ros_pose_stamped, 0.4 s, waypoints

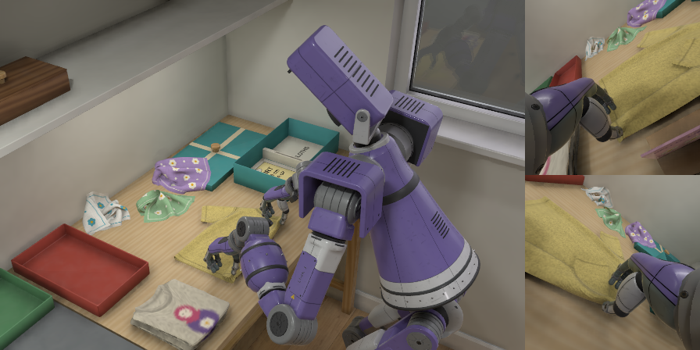R 410 -88 34, 0 0 -100, 100 0 0, 37, tips 15 21 124, 21 72 125, 4 72 125, -12 71 122. L 409 187 35, 0 0 -100, -100 0 0, 37, tips 15 -21 124, 21 -73 125, 4 -72 125, -12 -70 122. Base. Camera -424 1304 1281, 44 -70 -55, -85 -53 0
right_pose: {position: {x: 0.4101, y: -0.0884, z: 0.0342}, orientation: {x: 0.707, y: 0.707, z: 0.000, w: 0.002}}
right_gripper: {position: 0.0365}
right_thumb: {thumb_x: 0.0150, thumb_y: 0.0208, thumb_z: 0.1240}
right_index: {index_x: 0.0214, index_y: 0.0724, index_z: 0.1251}
right_middle: {middle_x: 0.0038, middle_y: 0.0722, middle_z: 0.1250}
right_ring: {ring_x: -0.0125, ring_y: 0.0714, ring_z: 0.1217}
left_pose: {position: {x: 0.4086, y: 0.1867, z: 0.0349}, orientation: {x: -0.708, y: 0.707, z: 0.000, w: 0.000}}
left_gripper: {position: 0.0366}
left_thumb: {thumb_x: 0.0150, thumb_y: -0.0205, thumb_z: 0.1243}
left_index: {index_x: 0.0211, index_y: -0.0728, index_z: 0.1251}
left_middle: {middle_x: 0.0043, middle_y: -0.0716, middle_z: 0.1253}
left_ring: {ring_x: -0.0124, ring_y: -0.0702, ring_z: 0.1216}
base: {forward: 0.0000, left: 0.0000, turn_left: 0.000}

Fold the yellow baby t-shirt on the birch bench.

right_pose: {position: {x: 0.4251, y: -0.0889, z: 0.0364}, orientation: {x: 0.707, y: 0.707, z: 0.001, w: 0.002}}
right_gripper: {position: 0.0355}
right_thumb: {thumb_x: 0.0152, thumb_y: 0.0213, thumb_z: 0.1243}
right_index: {index_x: 0.0215, index_y: 0.0724, index_z: 0.1255}
right_middle: {middle_x: 0.0037, middle_y: 0.0716, middle_z: 0.1252}
right_ring: {ring_x: -0.0123, ring_y: 0.0723, ring_z: 0.1213}
left_pose: {position: {x: 0.4240, y: 0.1871, z: 0.0368}, orientation: {x: -0.708, y: 0.707, z: 0.000, w: 0.000}}
left_gripper: {position: 0.0355}
left_thumb: {thumb_x: 0.0153, thumb_y: -0.0211, thumb_z: 0.1245}
left_index: {index_x: 0.0212, index_y: -0.0723, index_z: 0.1253}
left_middle: {middle_x: 0.0043, middle_y: -0.0722, middle_z: 0.1254}
left_ring: {ring_x: -0.0123, ring_y: -0.0726, ring_z: 0.1213}
